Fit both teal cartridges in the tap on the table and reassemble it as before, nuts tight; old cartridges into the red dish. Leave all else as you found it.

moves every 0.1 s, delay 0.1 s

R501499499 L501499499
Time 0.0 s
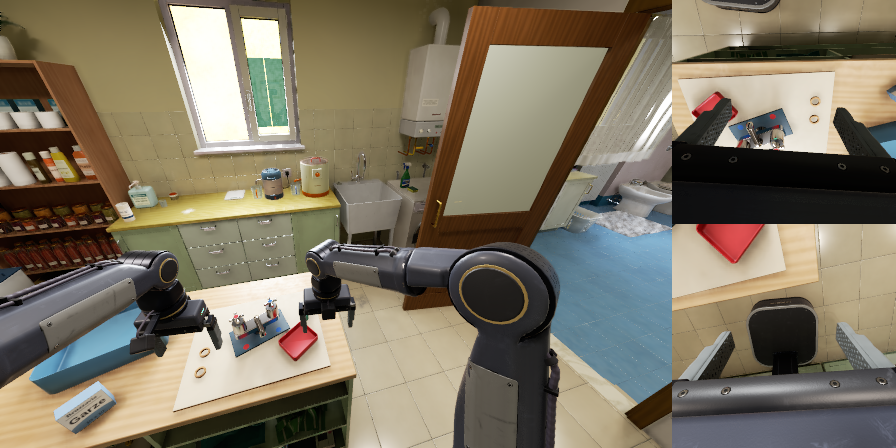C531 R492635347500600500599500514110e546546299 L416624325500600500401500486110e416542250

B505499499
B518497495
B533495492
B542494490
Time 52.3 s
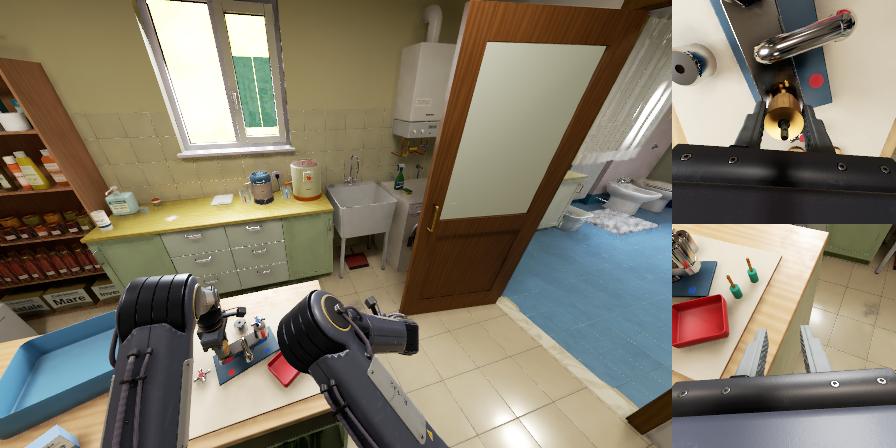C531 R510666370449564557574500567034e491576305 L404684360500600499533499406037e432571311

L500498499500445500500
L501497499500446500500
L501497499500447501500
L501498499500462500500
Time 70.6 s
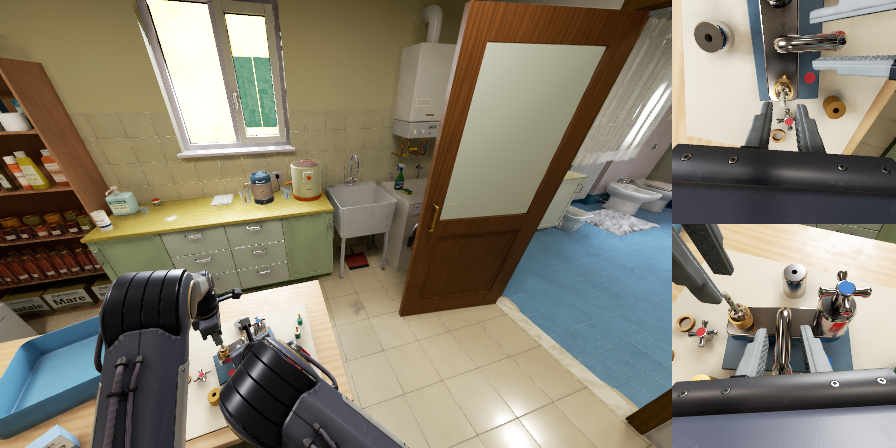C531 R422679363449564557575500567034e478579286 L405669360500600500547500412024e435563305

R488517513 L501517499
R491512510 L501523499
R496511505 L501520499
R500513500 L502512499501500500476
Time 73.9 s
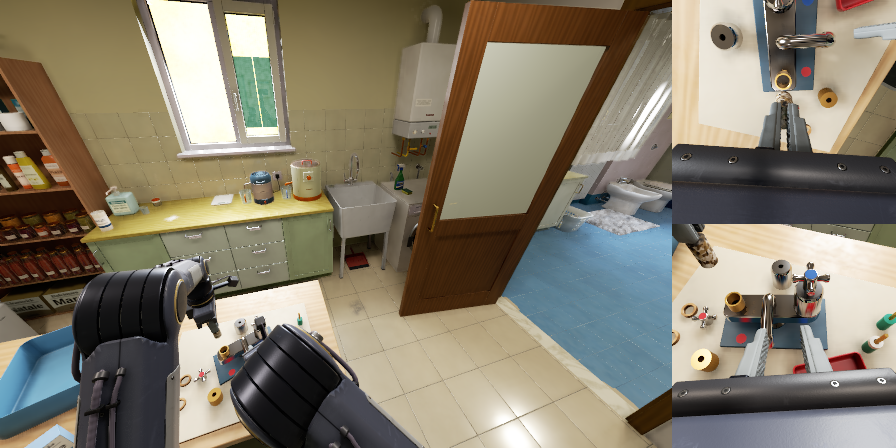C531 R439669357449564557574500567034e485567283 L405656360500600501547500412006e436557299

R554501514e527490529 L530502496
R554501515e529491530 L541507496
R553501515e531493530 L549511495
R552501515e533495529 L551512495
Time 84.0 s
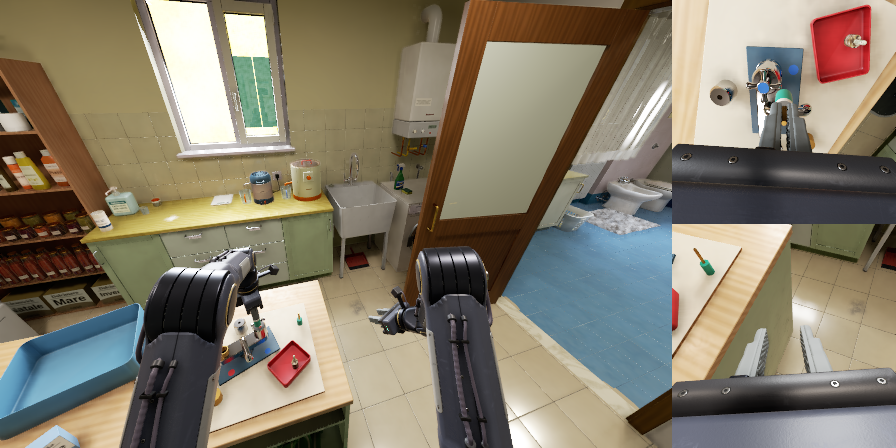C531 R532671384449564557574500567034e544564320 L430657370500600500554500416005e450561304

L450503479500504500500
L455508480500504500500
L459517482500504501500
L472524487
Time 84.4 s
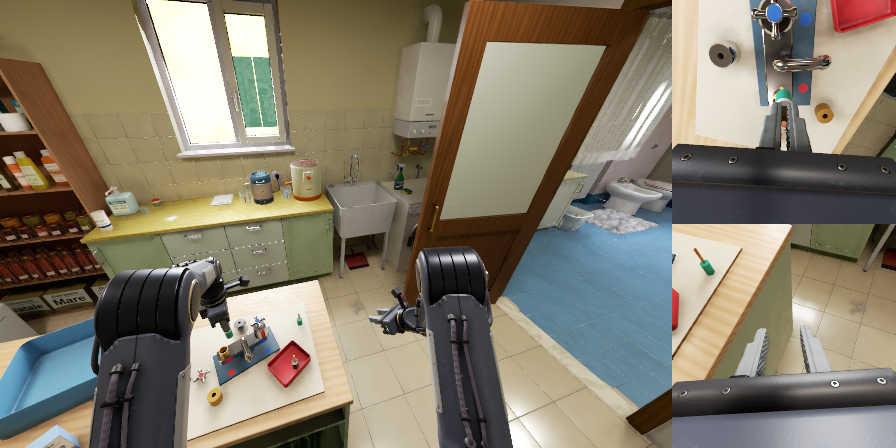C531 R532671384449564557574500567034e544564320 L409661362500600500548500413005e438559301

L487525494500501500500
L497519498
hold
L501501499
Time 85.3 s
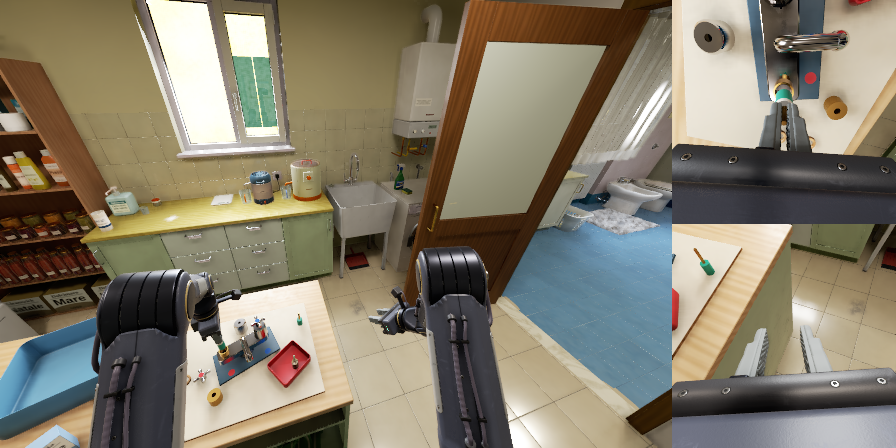C531 R532671384449564557574500567034e544564320 L404670360500600500547500412005e434563304

L499508500
L500509499
L501508499
L500506499
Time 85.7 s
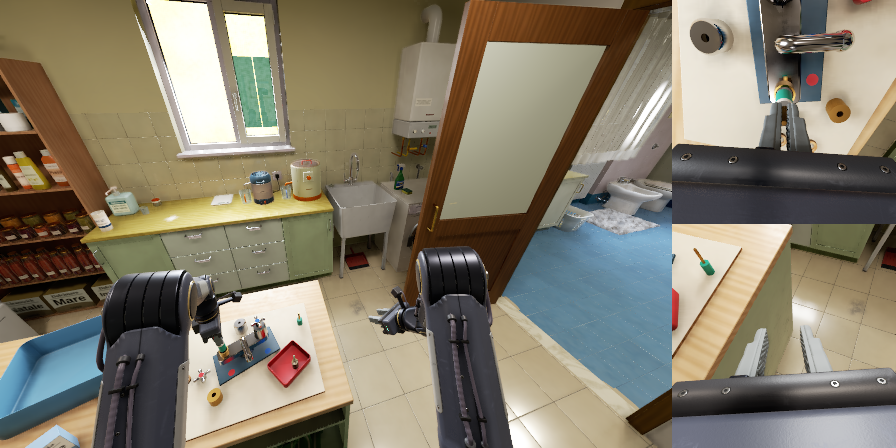C531 R532671384449564557574500567034e544564320 L404673360500600500547500412005e433565306

L500503499
hold
L500501499
hold
L500502499
L500505499
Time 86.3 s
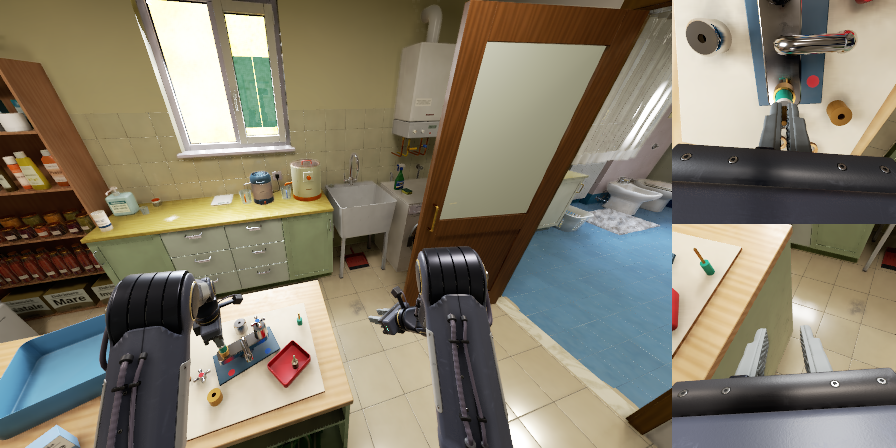C531 R532671384449564557574500567034e544564320 L404675360500600500547500412005e433566307

L500508499
L500511499
L500512499
L500513499
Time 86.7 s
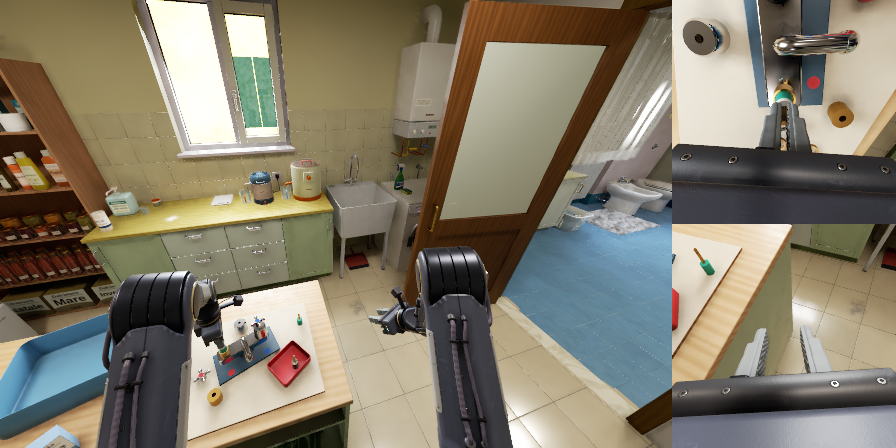C531 R532671384449564557574500567034e544564320 L404677360500600500547500412005e433567308

L500513499
L500515499
L500518499
L500518499
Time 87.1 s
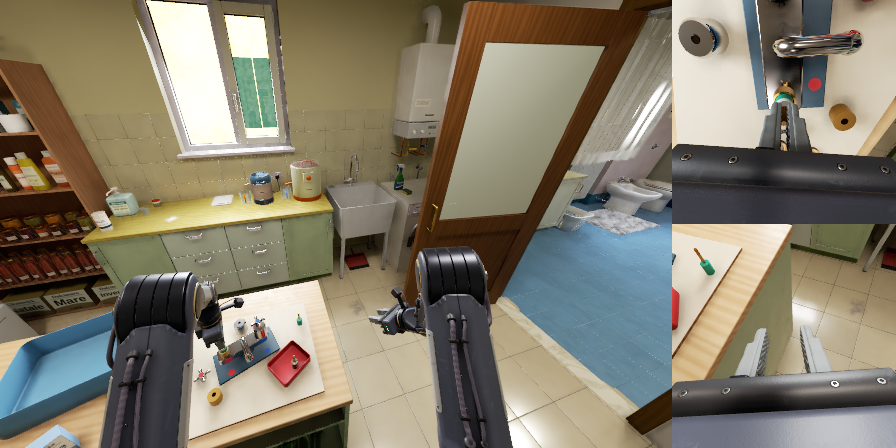C531 R532671385449564557574500567034e544564321 L403679361500600500547500412006e432568310

hold
hold
L500512499
L500507498
L500503499
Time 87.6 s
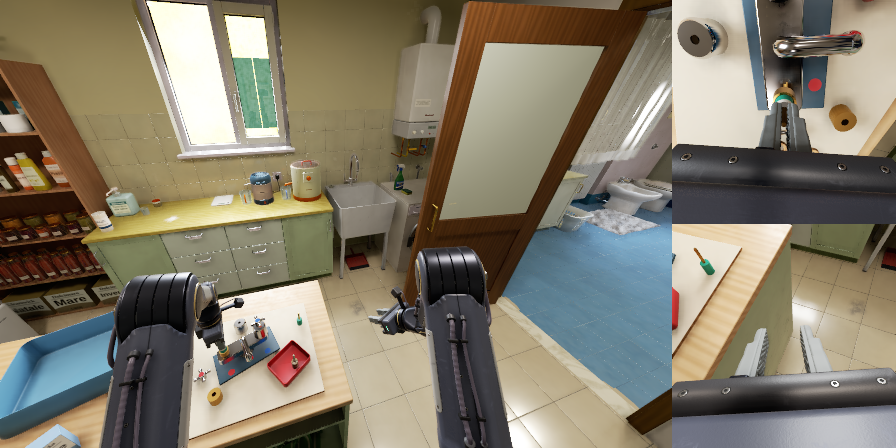C531 R532671385449564557574500567034e544564321 L403679361500600500547500412005e432569310

L500500499500500500518
L500499499
hold
hold
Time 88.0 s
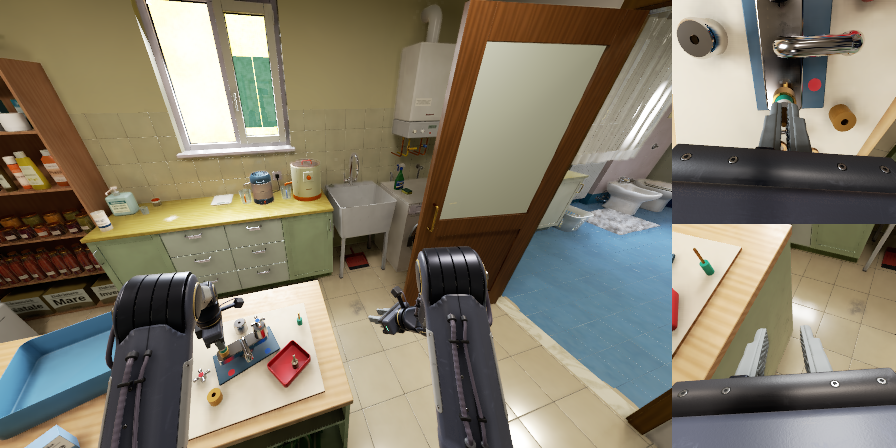C531 R532671384449564557574500567034e544563320 L404679360500600500547500412005e432568309

hold
hold
L500497499
L500487499
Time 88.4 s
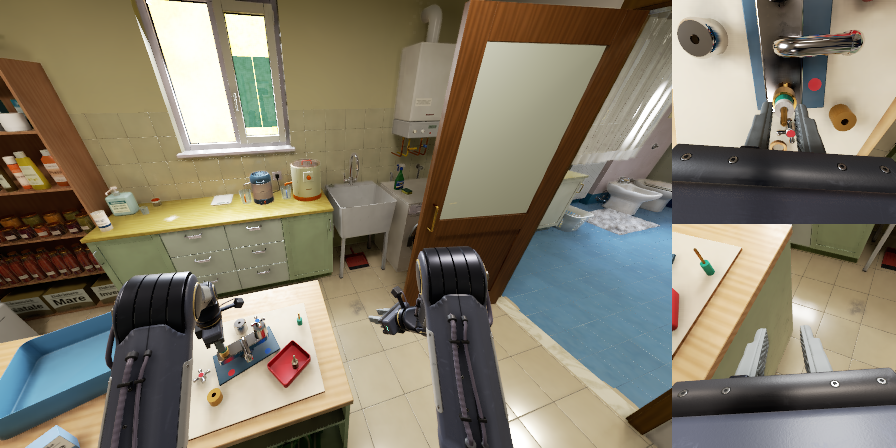C531 R532671384449564557574500567034e544563320 L404679360500600500547500412023e432568308

L500476497500499500526
L501475490500495500500
L501482481500491500500
L502494473500487500500
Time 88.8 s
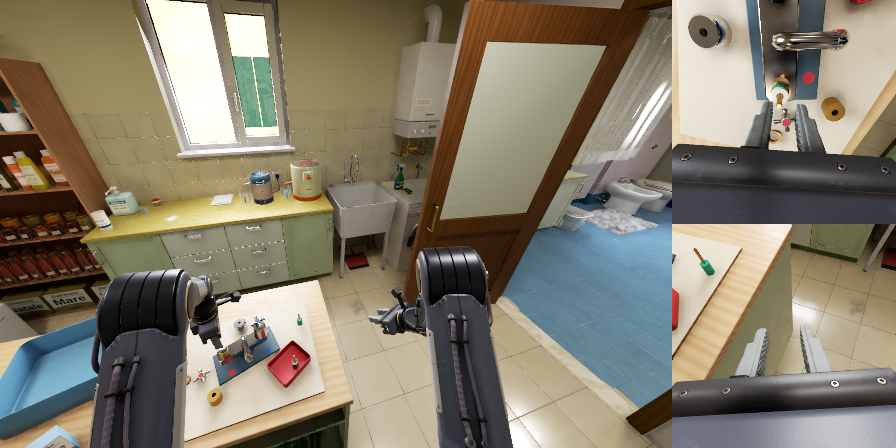C531 R532671384449564557574500567034e544563320 L404671357500600500551500414023e434563305

L502503467500483500500
L503507466500482500500
L503508466500483500500
L502509468500482500500
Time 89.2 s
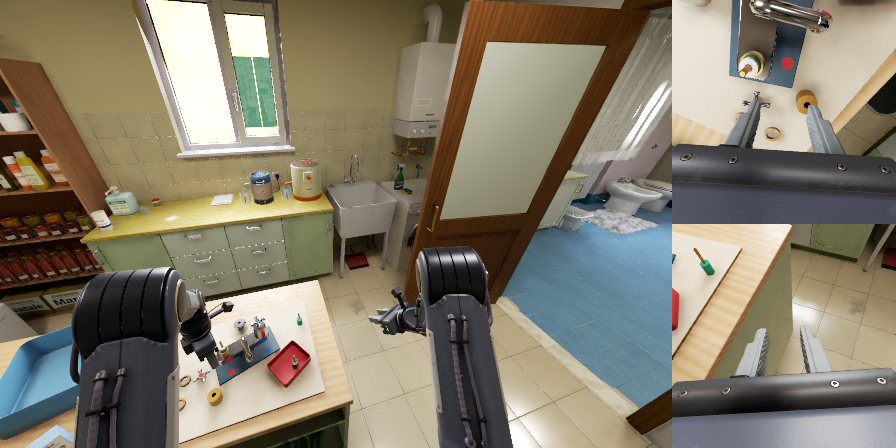C531 R532671384449564557574500567034e544564320 L405672344500600501570500429049e435557299

L502513473500483500500
L501525479499488500500
L501537484
L501536491500499500500
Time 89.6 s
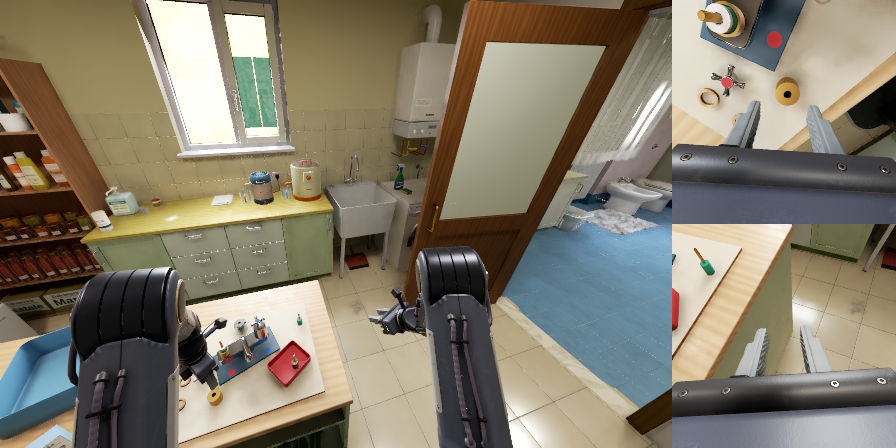C531 R532671384449564557574500567034e544564320 L406680334500600500583500445049e436557298

L501527495
L500513498
hold
hold
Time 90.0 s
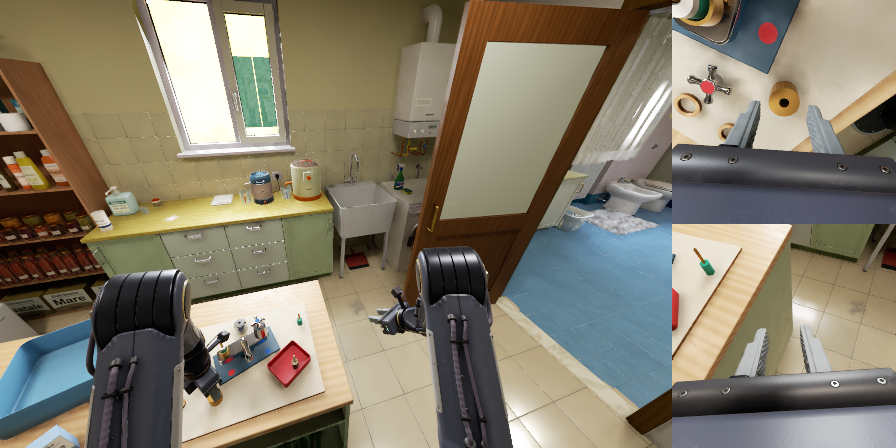C531 R532671384449564557574500567034e544564320 L406690332500600500584500445049e432563304

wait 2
L501504500
L501509500
L501518500
L500523499
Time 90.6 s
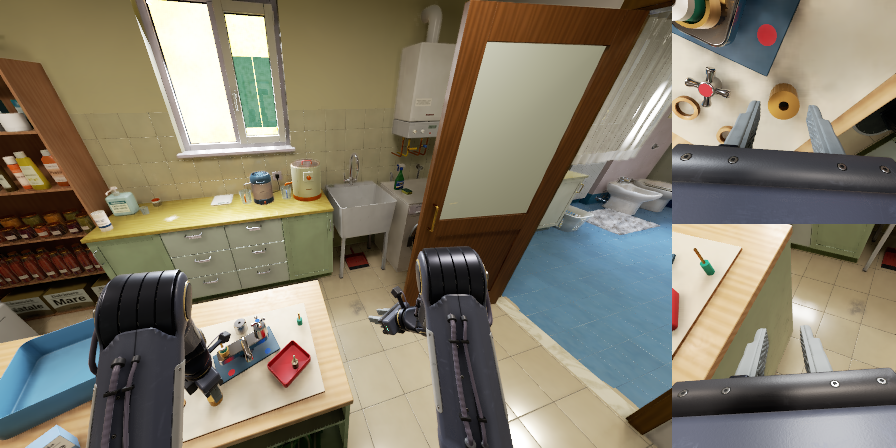C531 R532671384449564557574500567034e544564320 L406692332500600500583500445049e432564305

L500521499
L499513499
L500506499
hold
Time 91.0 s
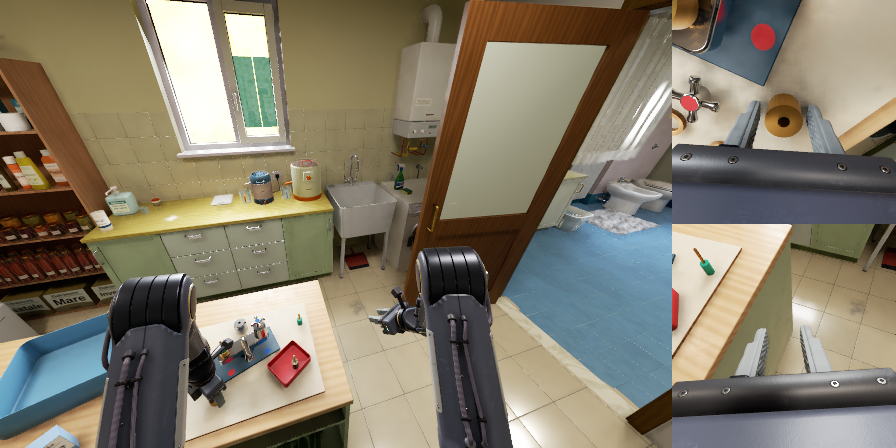C531 R532671384449564557574500567034e544564320 L406700332500600500583500445049e429570310

hold
L500499500500500500460
L500499500500500500460
L500499499500500500460
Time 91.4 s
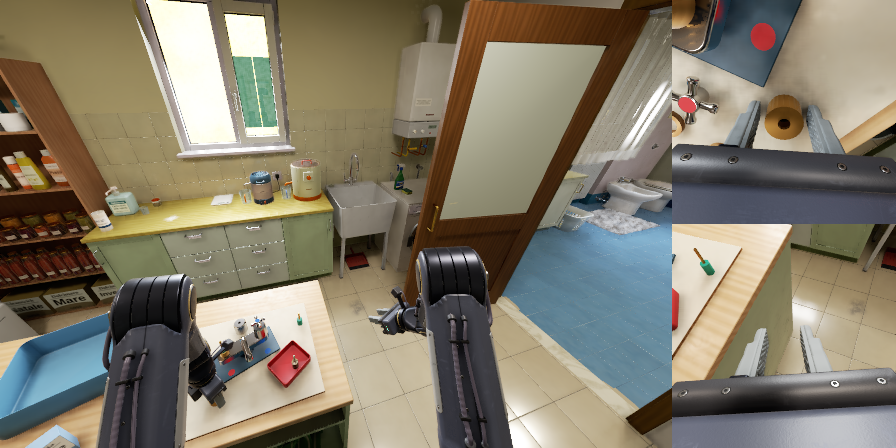C531 R532671384449564557574500567034e544564320 L406701332500600500583500445049e429570310

hold
L500500499500500500462
hold
L500498499
L500488499
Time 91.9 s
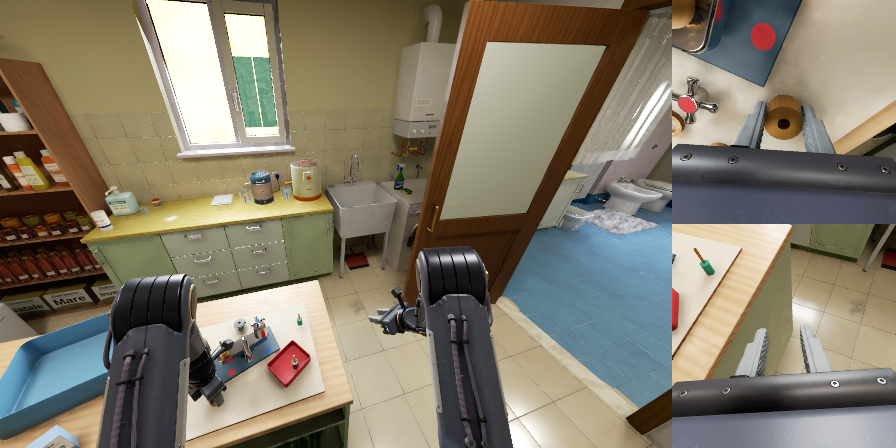C531 R532671384449564557574500567034e544564320 L406701332500600500584500445037e429571310

L500475500
L500462504
L500456508500498500500
L499462514500493500500
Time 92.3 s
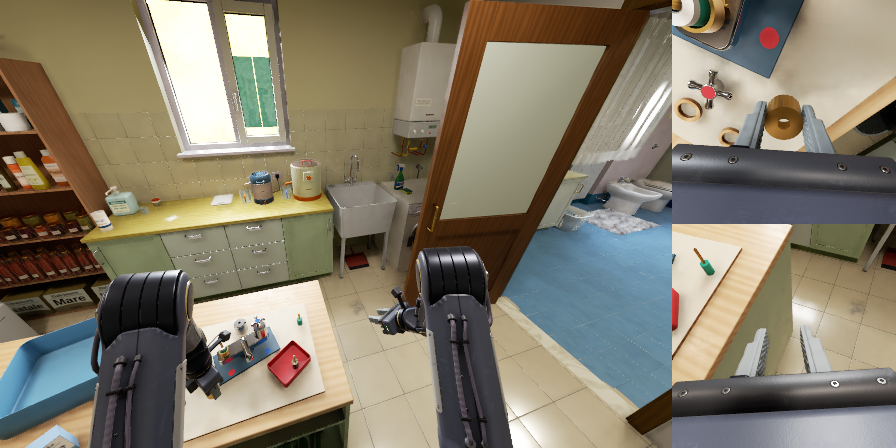C531 R532671384449564557574500567034e544564320 L406689334500600500584500445037e432564305

L499471520500487500500
L499475526500483500500
L498475530500482500500
L497474532500483500500
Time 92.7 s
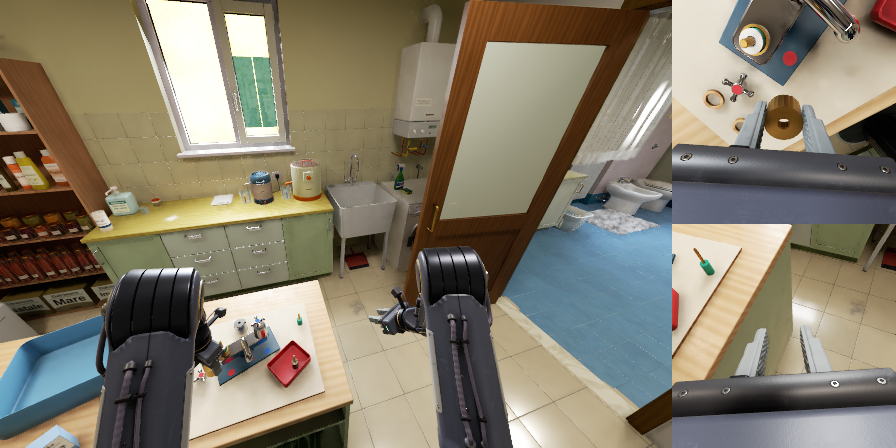C531 R532671384449564557574500567034e544564320 L405676343500600500593500463037e439560302

L498475531500484500500
L498478529501484500500
L498484524501485500500
L499498515500490500500
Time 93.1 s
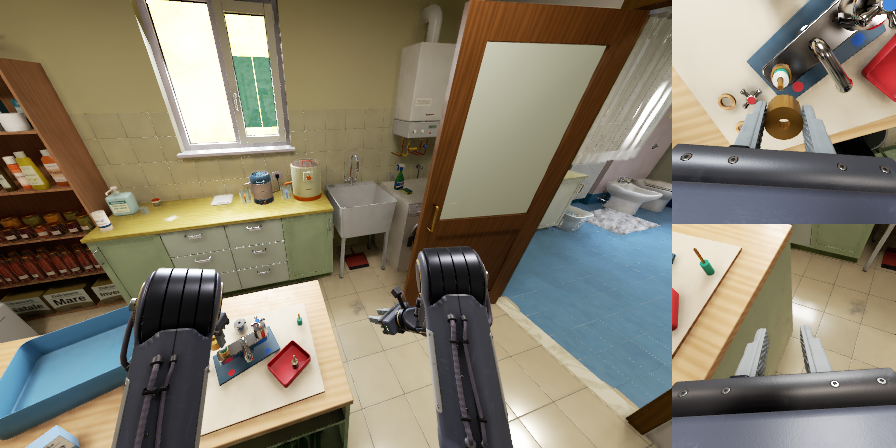C531 R532671384449564557574500567034e544564320 L404667356500600500599500487037e444562305

L499510508
L499510503
L500503500
hold
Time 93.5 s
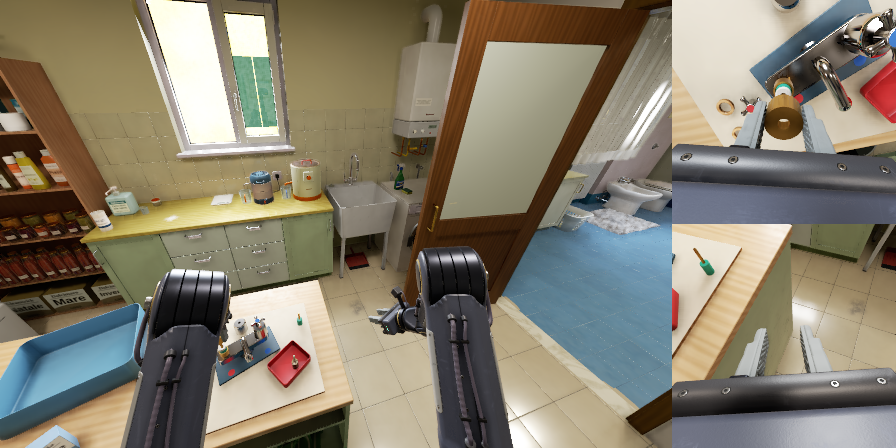C531 R532671384449564557574500567034e544564320 L404669360500600500600500493037e445566308

hold
L499504499
L499510500
L499518500
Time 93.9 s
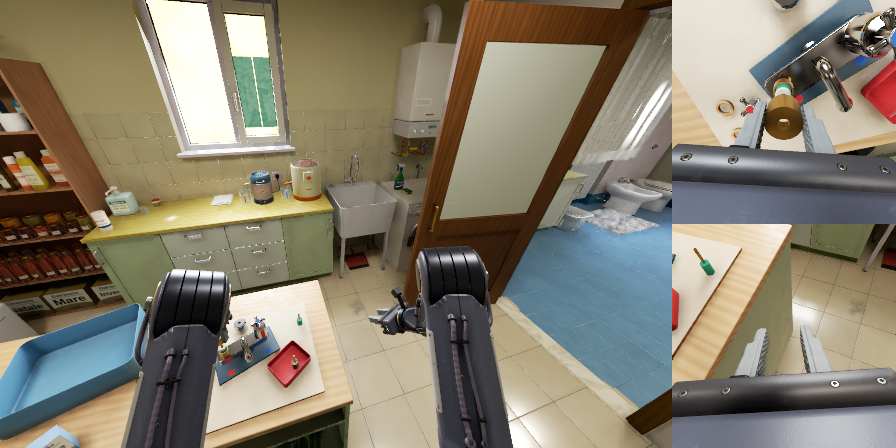C531 R532671384449564557574500567034e544563320 L404671360500600500600500492037e444567309

L500524500
L500524499
L500519499
L500514498
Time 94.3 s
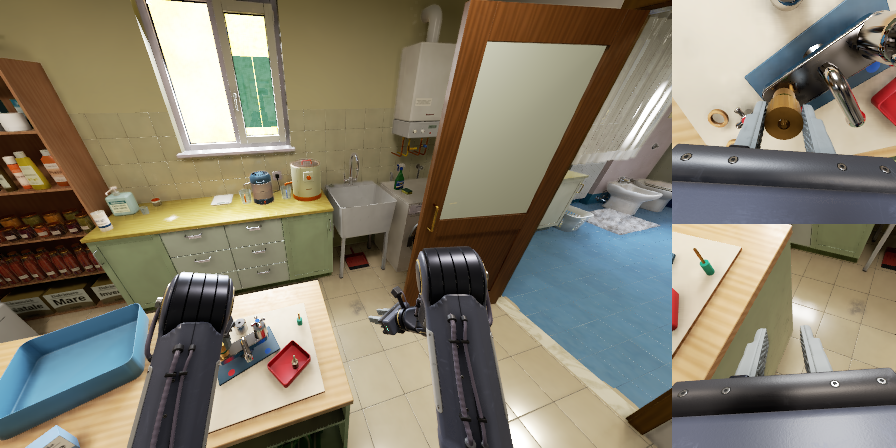C531 R532671384449564557574500567034e544564320 L404681360500600500600500492037e443572313

L500510499501504500500
L500505499500523500500
L500502499500543501500
L499502499500553501500
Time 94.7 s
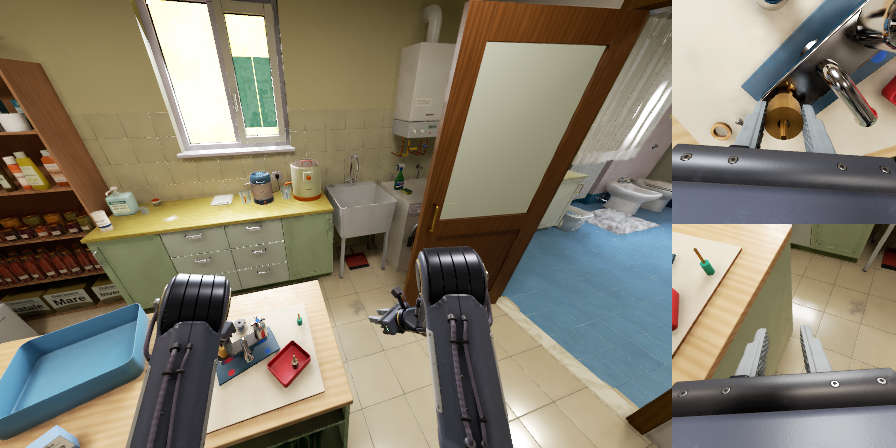C531 R532671384449564557574500567034e544564320 L404684360500600500596500471037e441574314

L499502499500555500500
L499502499500556500500
L499502499500556501500
L499502499500557500500
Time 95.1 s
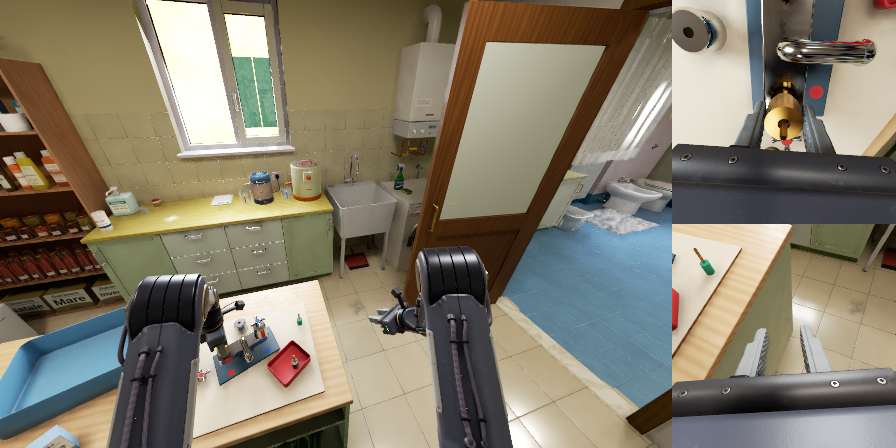C531 R532671385449564557574500567034e544564320 L404684360500600500545500411037e433571311

L499502500500556500500
L498502500500556500500
L498502500500555500500
L498502500500555500500
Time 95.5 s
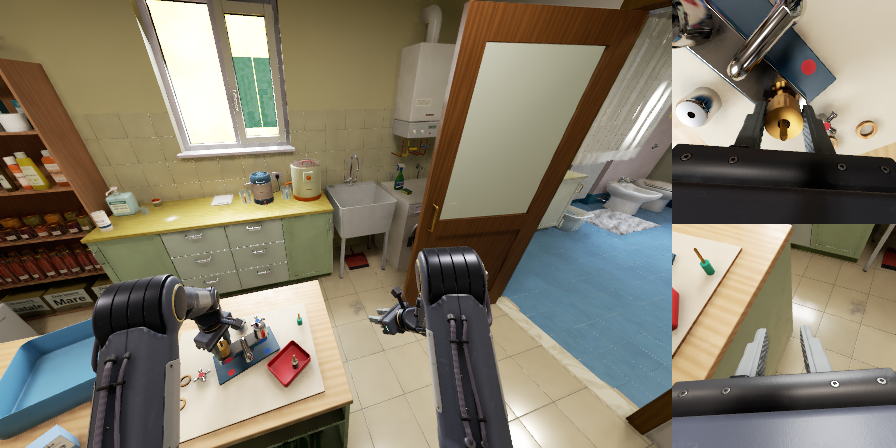C531 R532671385449564557574500567034e544564321 L404684360500600500465500406037e425570309

L499502501500556500500
L499502501500555500500
L499502501500556500500
L499502501500556500500
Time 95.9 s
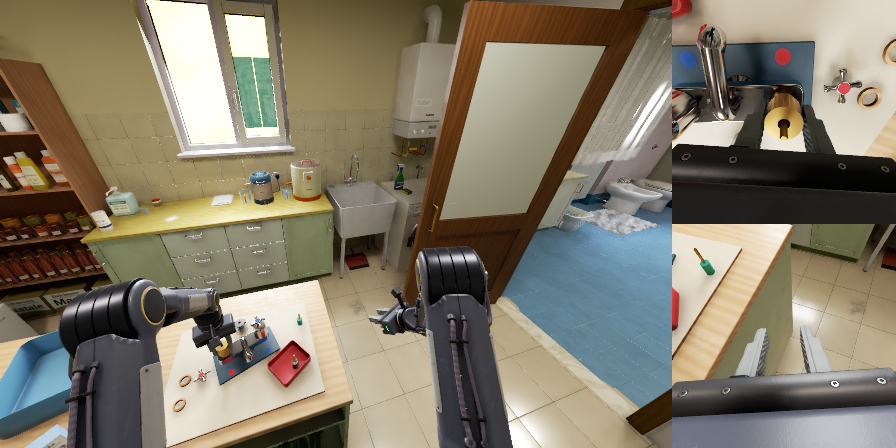C531 R532671385449564557574500567034e544564321 L404684360500600500408500460037e417570306

L499502501501556500500
L499502501501556500500
L500502501500556500500
L500502501500556500500
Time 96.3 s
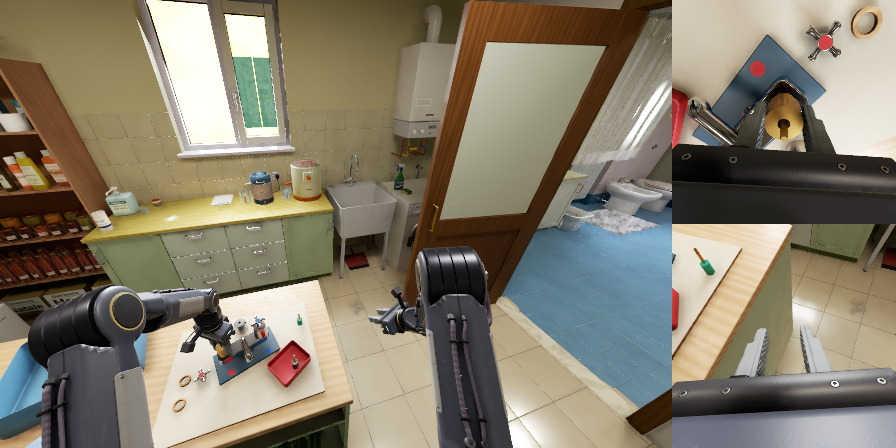C531 R532671385449564557574500567034e544564321 L404684360500600500408500539037e410572303

L500502501501557500500
L501502501501556500500
L501502501500556500500
L501502501500557500500
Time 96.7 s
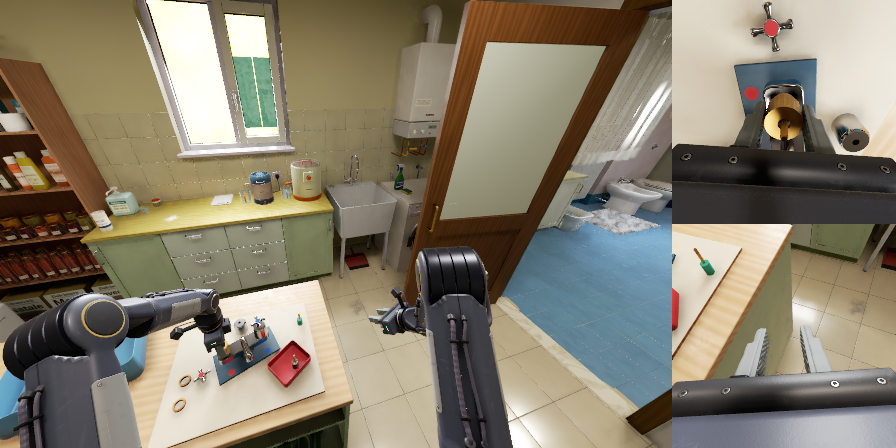C531 R532671385449564557574500567034e544564320 L404684360500600500465500594037e404574301

L501502500500556500500
L501502500500555500500
L501502500500556500500
L501502500500557500500
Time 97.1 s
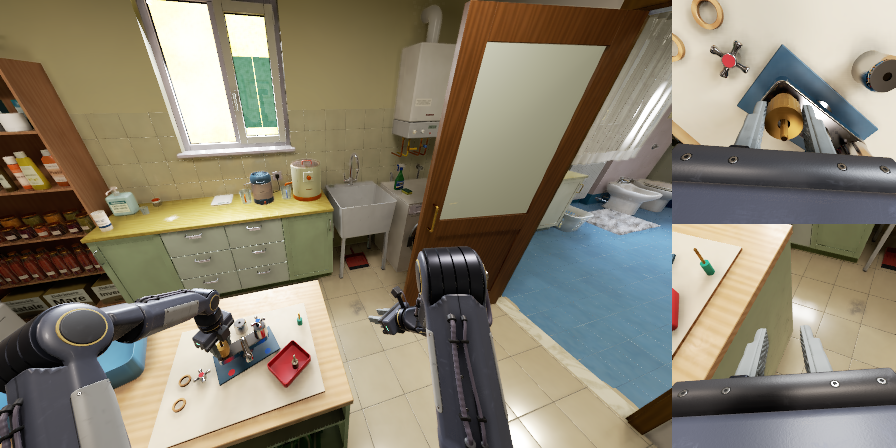C531 R532671384449564557574500567034e544564320 L404684360500600500544500590037e398577299

L501502499500557500500
L501502499500556500500
L500502499500552500500
L500502499500532500500
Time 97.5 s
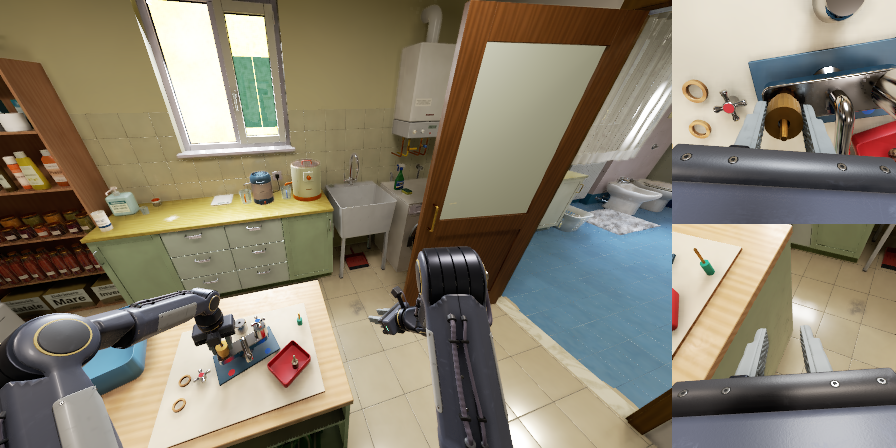C531 R532671384449564557574500567034e544564320 L404684360500600500596500529037e393581297

L500501499500513500500
hold
hold
L500499499
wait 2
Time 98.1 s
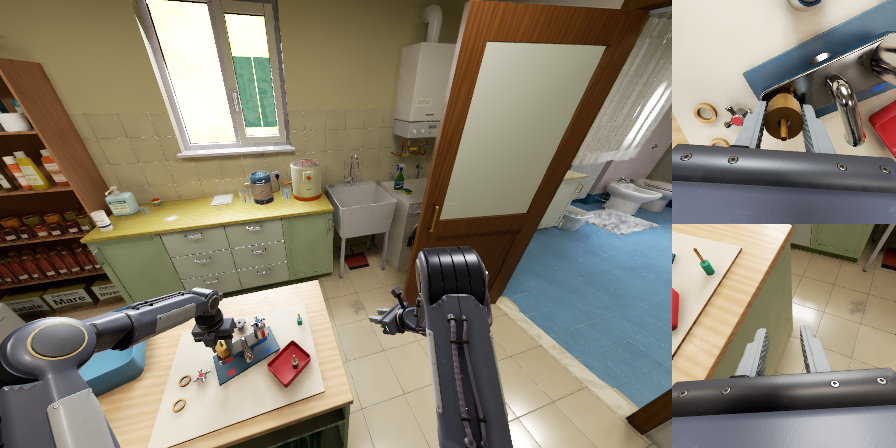C531 R532671384449564557574500567034e544564320 L404684360500600500600500510037e391582296

hold
L500499499500500500513
hold
hold
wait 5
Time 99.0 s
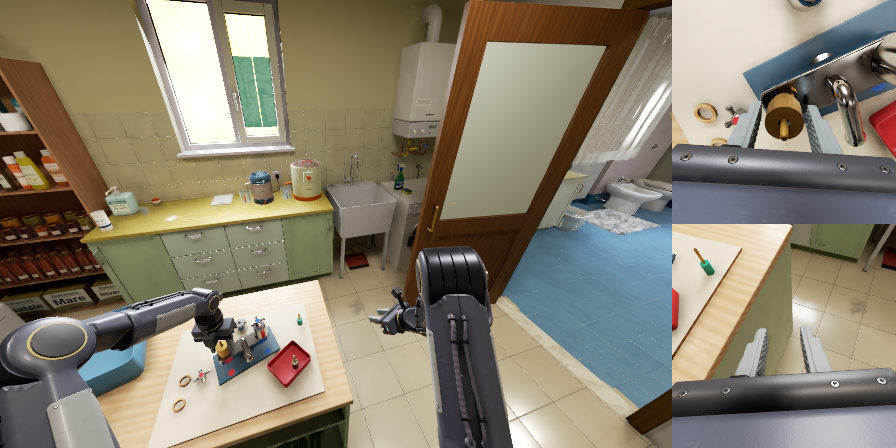C531 R532671384449564557574500567034e544563320 L404684360500600500600500510050e391582296

L501500499500498500500
L501501499500482500500
L500501499500461500500
L500500499500448500500
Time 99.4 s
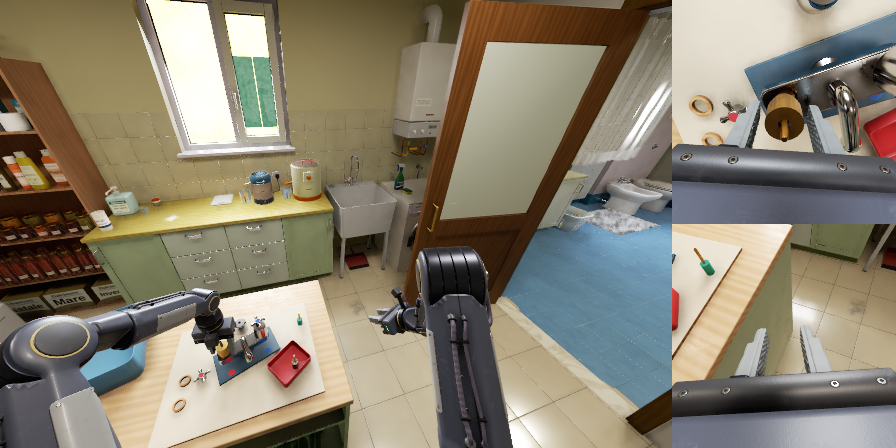C531 R532671384449564557574500567034e544564320 L404685360500600500596500527050e392582296

L500500499500445500500
L501499499500445500500
L501499500500445500500
L501499499500444500500
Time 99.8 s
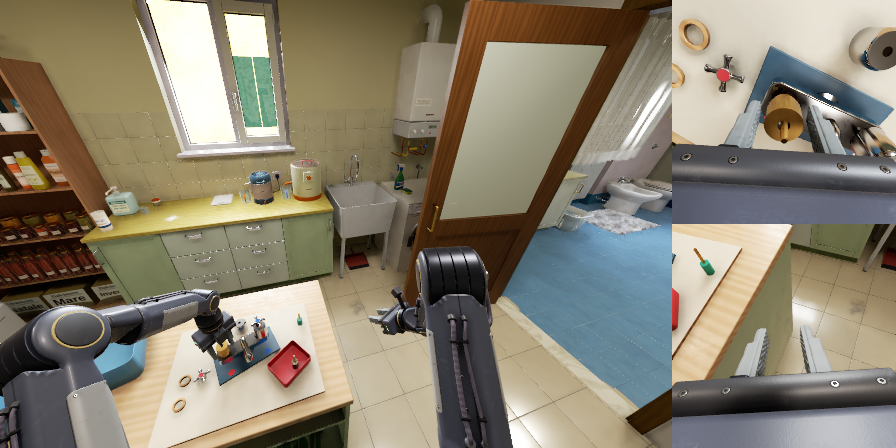C531 R532671384449564557574500567034e544564320 L404685360500600500546500589050e397578298

L500499499500445500500
L500499499500445500500
L500499499500445500500
L500499499500445500500
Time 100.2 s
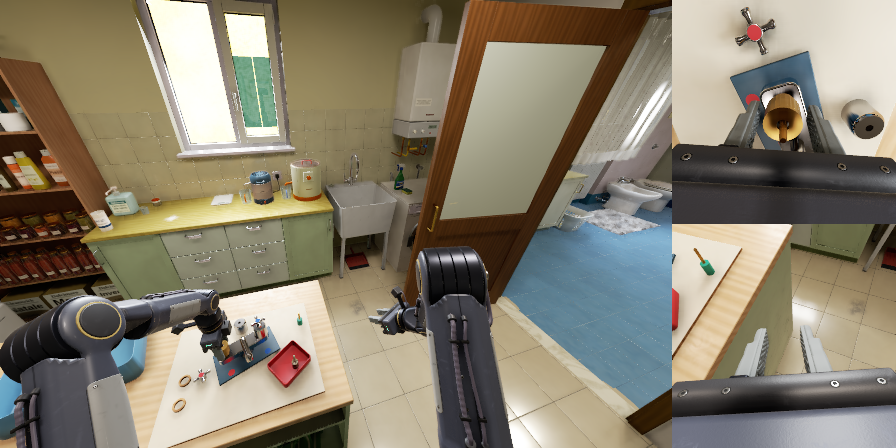C531 R532671384449564557574500567034e544564320 L404685360500600500467500594050e402575300

L501499499500446500500
L501499499500445500500
L500500499500446500500
L500500499500445500500
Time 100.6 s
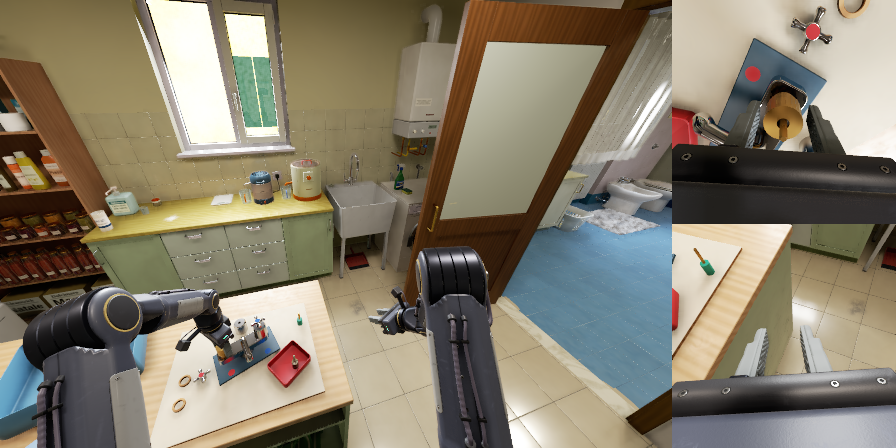C531 R532671384449564557574500567034e544564320 L404685360500600500409500541050e409572302

L501499500500446500500
L501499499500445500500
L500499499500445500500
L500499499500445500500
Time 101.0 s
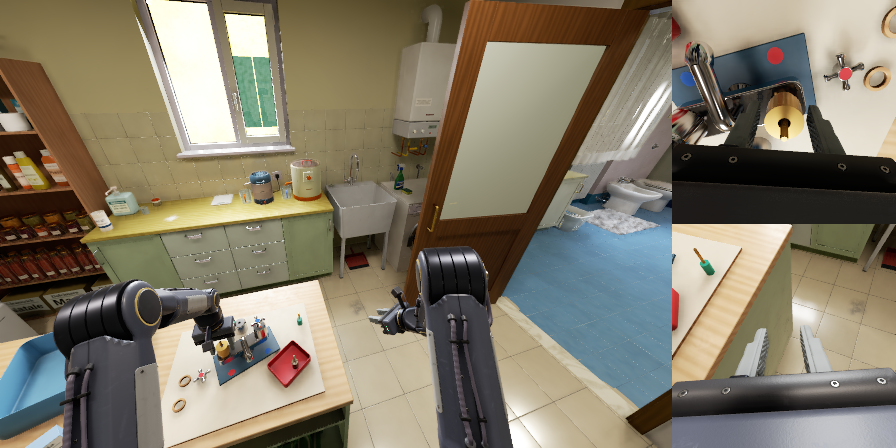C531 R532671384449564557574500567034e544564320 L404685360500600500407500462050e416571305

L500499499500444500500
L500500499500446500500
L500500499500445500500
L500499499500446500500
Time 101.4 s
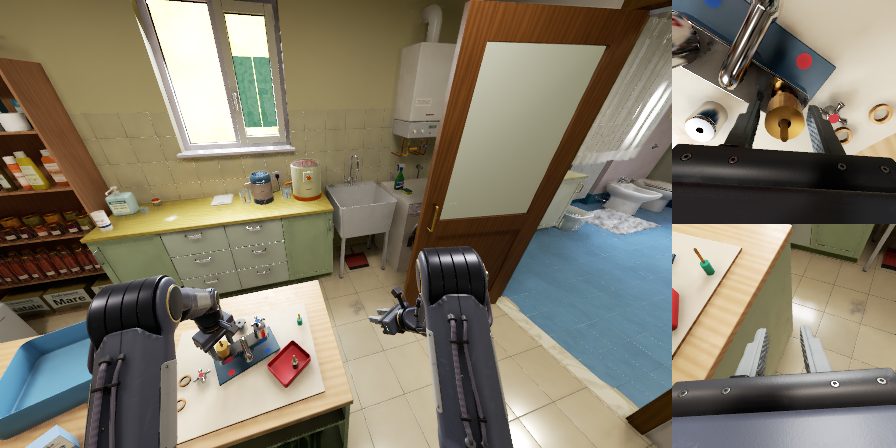C531 R532671384449564557574500567034e544564320 L404685360500600500465500406050e424570308

L500499499500446500500
L501499499500445500500
L501499499501445500500
L500500499501444500500
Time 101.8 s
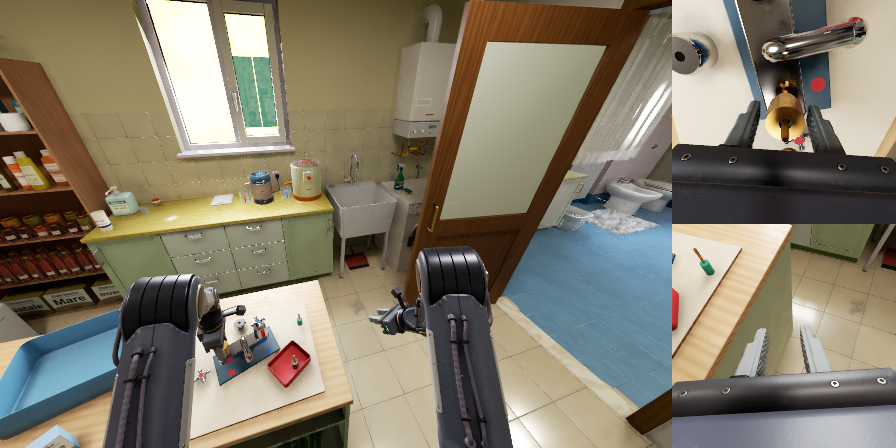C531 R532671384449564557574500567034e544564320 L404685360500600500544500410050e431571311

L499499499500446500500
L500499499500446500500
L501499499500447500500
L500500499500464500500
